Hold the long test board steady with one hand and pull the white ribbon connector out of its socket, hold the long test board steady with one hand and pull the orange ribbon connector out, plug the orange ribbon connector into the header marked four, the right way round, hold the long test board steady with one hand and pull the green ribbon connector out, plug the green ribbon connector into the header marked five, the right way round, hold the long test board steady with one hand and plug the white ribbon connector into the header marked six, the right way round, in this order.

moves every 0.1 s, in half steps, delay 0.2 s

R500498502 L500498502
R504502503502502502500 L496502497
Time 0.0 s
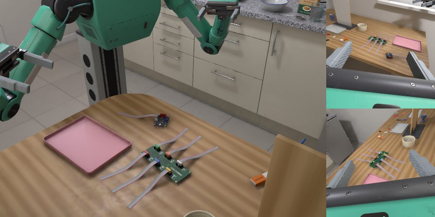C535 R426593417595529486485501401110e357651478 L544598529462515409408506539110e559663636

R511508504507504505489 L494506487502502498492
R522518504515506509500 L486514467507504495500
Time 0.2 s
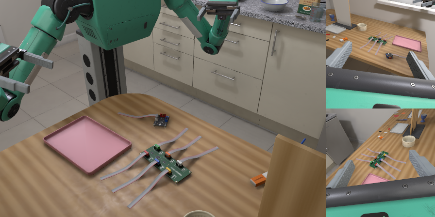C535 R426594417594529485484501401110e357651478 L544598529462515409408506539110e559663635

R532528504520510512489 L478524447512506492491
R536534503524514515500 L469532429516508489500
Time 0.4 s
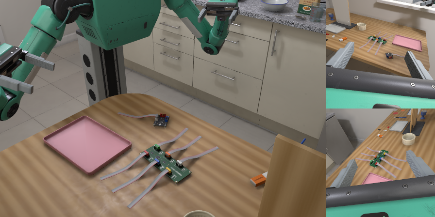C535 R427595417594532485483504402099e356651479 L543599527462517409409506540102e559663634

R538536503526514515489 L465536420518508489492
R540536506527514516500 L462538413519508487500e519484404
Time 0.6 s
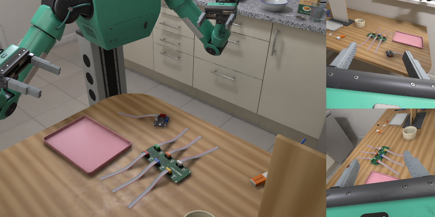C535 R431599417591537484478511403088e355649479 L541602520460522411410507542093e562662629

R538536505527514516489 L463538411519510487492e512484398
R538534505525512517500 L463538411519510487500e510480400
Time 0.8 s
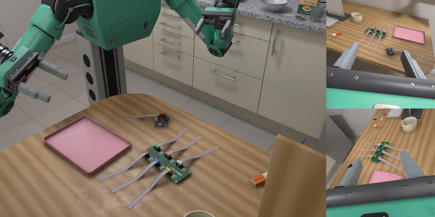C535 R437604417587546483471521407077e352646478 L536607508458532415412508547085e566659616

R538534505525512517489 L464538415519510487492e505478405
R539534508526514515500 L464538415519508487500e499476404
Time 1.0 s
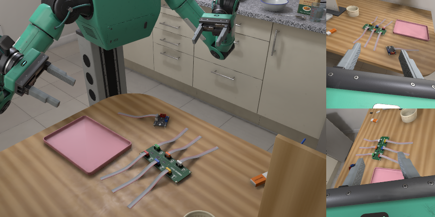C535 R439607417584551484466527410066e352645477 L533610501457538418414508550077e566658610

R539534508527514516489 L465538411521508488491e495472403
R537534507526512515500 L464538413521508488500e490470406
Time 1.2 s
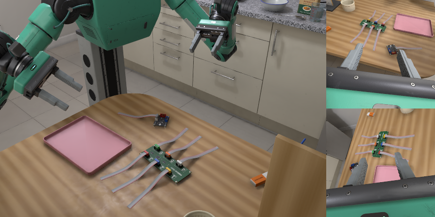C535 R444611418580558485461533414055e350642474 L529614491456546423416509553069e567656600

R537532507526512515489 L464536413519510487492e486466407
R537534507525514517500 L464536413519510487500e481466409
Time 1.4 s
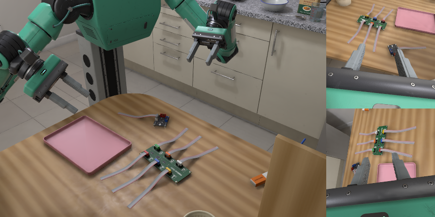C535 R448615418576564488454539420044e350638472 L525619482456553428418508557060e567653590

R537534507525514517489 L466536414519508487492
R537534507526514515500 L464538413519510487500
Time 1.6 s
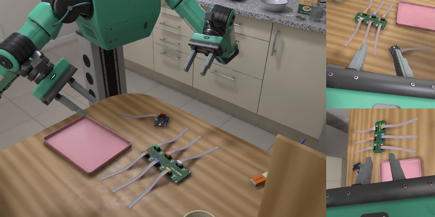C535 R453620419570571491447544428033e350632467 L521624470456562435421507561052e564648576

R537532507526514515489e537488467 L464538413519510487491
R537532509527514516500 L465536411519508487500
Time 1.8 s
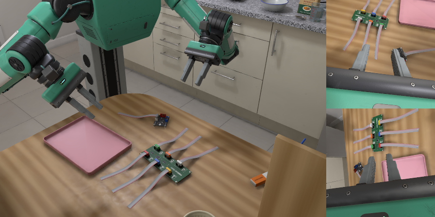C535 R456623419566575494442546433022e351630465 L518627463456567440423507563044e563646571

R539532510527514516489 L467536412519508487492
R539536510526512515500 L468536416516508489500
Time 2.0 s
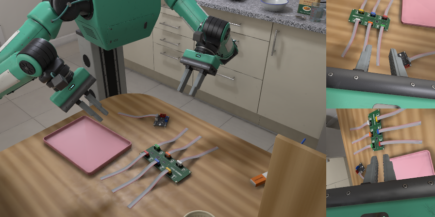C535 R460626419562579498436549441011e354629461 L514631453457573447426505567035e560641562

R541540510526512515500 L467538420516508489500e439448418
R540546512526512515500 L467542428514508491500e435454428
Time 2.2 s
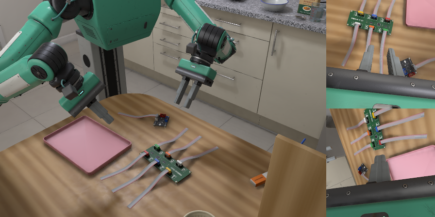C535 R465631420556583505429551451000e362629457 L510637441459579455429503570027e553632548

R540554512522512514500 L470546437512506492500e437458438
R538558512518510512500 L475552450509504494500e442468454
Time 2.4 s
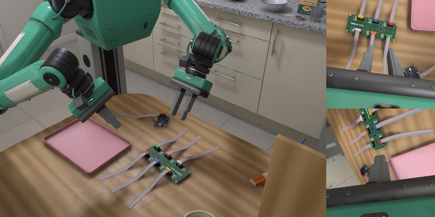C535 R469635421553585509425551457000e365630456 L507640435460582460430502572027e549629544

R531558510513508509500 L479556463505502495500e450482466
R521548508 L484548478e462496478
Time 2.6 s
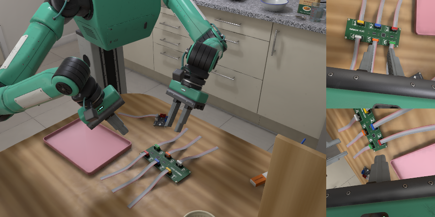C535 R473641422548586514421550465000e371633454 L504646428462585464432500573027e543625538

R513534509502502502500 L488536489500500498500
R505518505500500500500 L495520497500500500500
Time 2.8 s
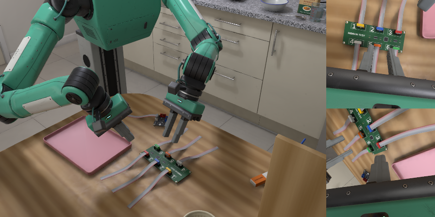C535 R476649423546587516419549469000e375636455 L502653424463587466433500574027e536623534

hold
hold
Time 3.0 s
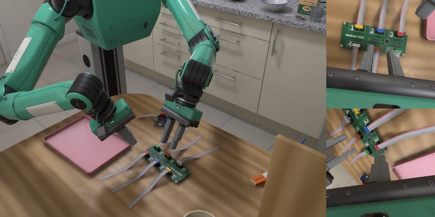C535 R477651423546587516418549469000e375637455 L501655424463587467433500574027e535623533

hold
hold
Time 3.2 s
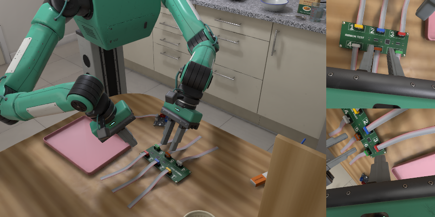C535 R477651423546587517419549469000e375637455 L501656424463587466433500574027e535623533

L499498504
hold
R501496504
R501494506
hold
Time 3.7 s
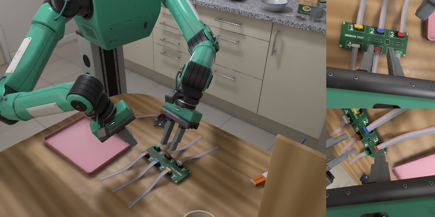C535 R477651423546587517419549469000e375637455 L501656424463587466433500574027e535624533

hold
R500498502
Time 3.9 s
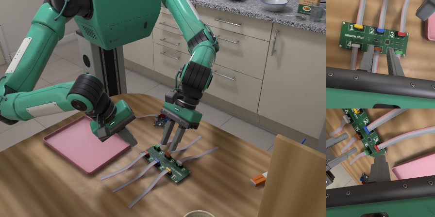C535 R477651423546587516419549469000e375637455 L501656424463587466433500574027e535624533

L502500502
L502504500
L502508498
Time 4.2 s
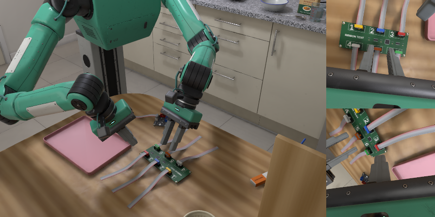C535 R477651423546587517419549469000e375637455 L501656424463587466433500574027e535624533

L503512496
L502512498
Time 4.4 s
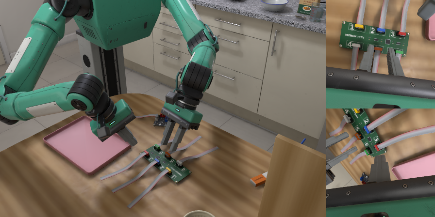C535 R477651423546587517419549469000e375637455 L501656423463587466433500574027e535624533

L502512502
L501510504
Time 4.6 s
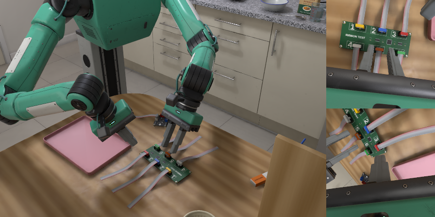C535 R477651423546587517419549469000e375637455 L502658423463587467433500574027e534624533

L501510504
L500506502
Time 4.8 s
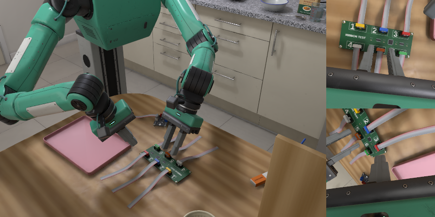C535 R477651423546587517419549469000e375637455 L502659422463587467433500574027e534624533

L500504502
hold
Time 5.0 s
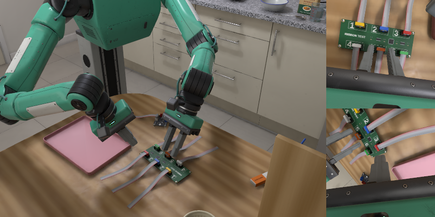C535 R477651423546587516419549469000e375637455 L502661423463587466433500574027e533624533

hold
hold
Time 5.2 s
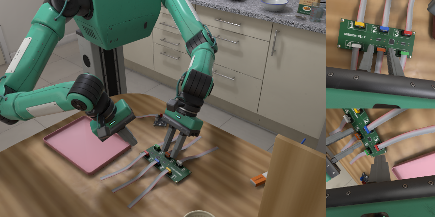C535 R477651423546587517419549469000e375637455 L502661422463587466433500574027e533624533

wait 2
L501496506
L500496508
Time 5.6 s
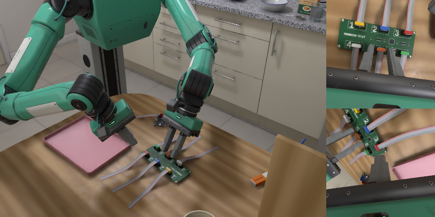C535 R477651423546587517419549469000e375637455 L502662422463587466433500574027e533624533

hold
hold
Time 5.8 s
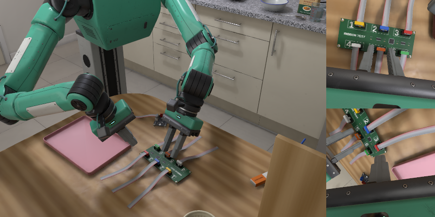C535 R477651423546587517419549469000e375637455 L502661423463587466433500574027e533625533

hold
L498496500
L498498500500498498473
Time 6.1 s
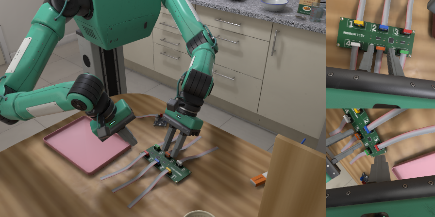C535 R477651423546587517419549469000e375637455 L502661423463587466433500574027e534625534

hold
L500498502
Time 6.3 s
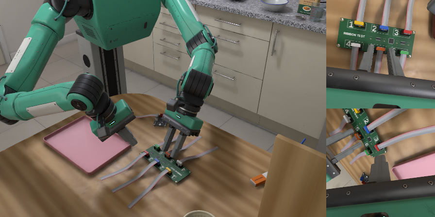C535 R477651423546587517419549469000e375637455 L502661423464587466432500574018e533624533

hold
L499498504
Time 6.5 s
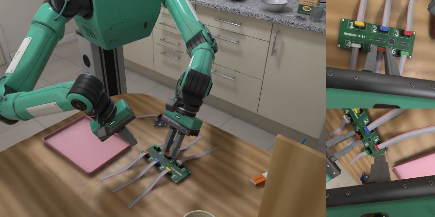C535 R477651423546587517419549469000e375637455 L502661422464587466432500573016e533624533

L498498508500496500500
R501498504 L498498512500490500500
R509500506 L494498519500484500500
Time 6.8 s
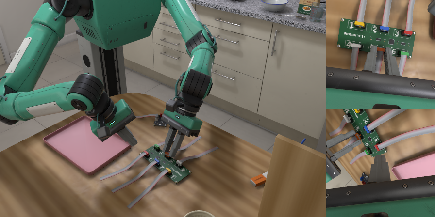C535 R477651423546587517419549469000e375637455 L501661422464587466432500573016e533624533

R519502508 L493498523500478500500
R533506511 L493498525500472502500
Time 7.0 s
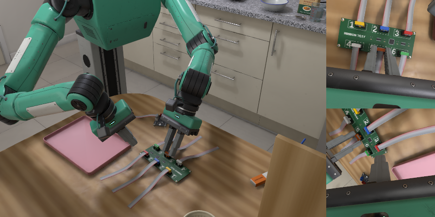C535 R477651423546587517419549469000e375637455 L501661423465587465430500571016e534626534

R544510515 L491500527500472502500
R550512516 L491500527500474500500
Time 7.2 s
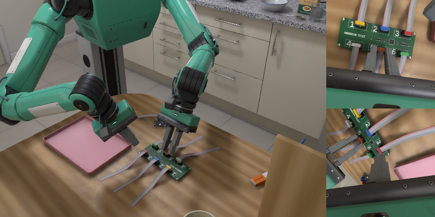C535 R480652424546587517419549469000e379638455 L500661426469587462422500563016e537630538

R548514516 L491500525500474500500e499528516
R538510512 L495500517500478500500
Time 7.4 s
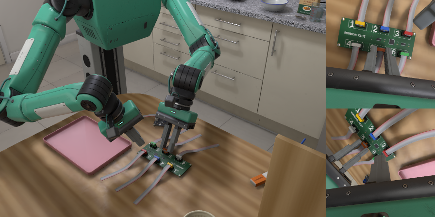C535 R483653425546587517419549469000e380639455 L500661428472587459418500557016e538632539

R525506509 L497500514500486500500
L498500508
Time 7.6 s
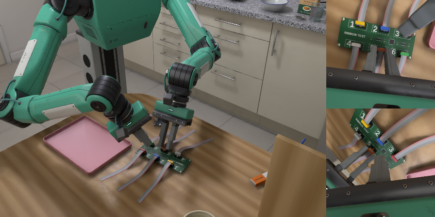C535 R489654427546587517419549469000e385641454 L499661430476587457413500549016e538635541

R504498503500500500500
hold
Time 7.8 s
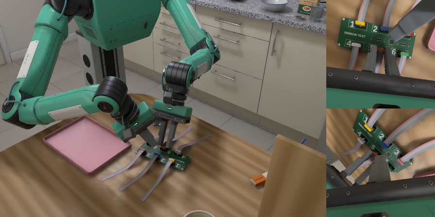C535 R492655427546587517419549469000e388642454 L498661432479587455410500543016e538637542

hold
hold
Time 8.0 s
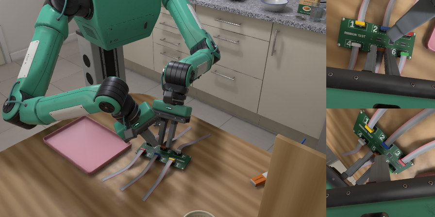C535 R492655427546587517419549469000e388642454 L498661432479587455410500543016e538637542

R499500504 L500500502500500500511
R497504505500502500500 L500498502
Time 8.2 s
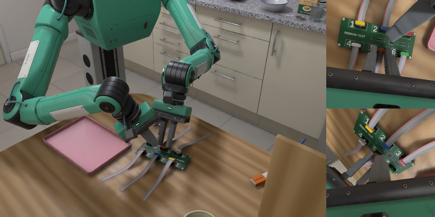C535 R492655427546587517419549469000e388642454 L498661432479587455410500543016e538637542

R496512509500504500500 L500486502
R496518511500504500500 L502472502
